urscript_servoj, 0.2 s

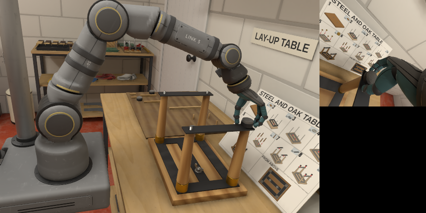R joints -4 20 -9 90 -11 37 22, 583 -49 259, -2 0 -100, 94 -34 -2, 40, tips 13 12 104, 20 65 105, 5 65 105. Torso joints 582. Base. Camera 124 -592 571, 29 87 -40, 96 -28 9
servoj([-0.0662, 0.3427, -0.1579, 1.5648, -0.1865, 0.6415, 0.3920])
rq_move(128)
set_thumb([0.013, 0.012, 0.104])
set_index([0.020, 0.065, 0.105])
set_middle([0.005, 0.065, 0.105])
set_torso([0.582])
set_base([0.000, 0.000, 0.0000])

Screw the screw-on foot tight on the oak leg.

servoj([0.3756, 0.3920, 0.2099, 1.4995, 0.3051, 0.6978, -0.6402])
set_thumb([0.013, 0.013, 0.104])
set_index([0.020, 0.066, 0.105])
set_middle([0.005, 0.066, 0.105])
